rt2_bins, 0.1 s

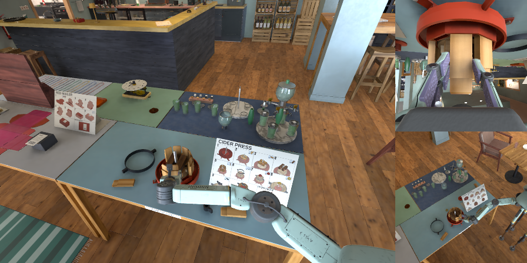R 550 734 144, 78 24 -57, -29 96 0, 41. Base. Camera -54 393 952, 74 25 -62, 29 -95 -4

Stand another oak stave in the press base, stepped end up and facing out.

0 128 128 123 128 128 128 187 128 128 128
